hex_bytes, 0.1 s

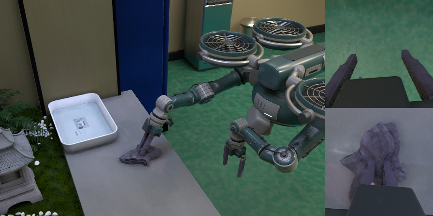R -75 976 1111, -42 87 -26, -51 1 86, 13. L 320 1080 1126, 0 100 0, -56 0 83, 80. Camera 1637, 1 56 83, 100 -1 0

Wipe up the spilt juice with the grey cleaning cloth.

7D88A57F67DD7CE83FEAF800800800800800800000
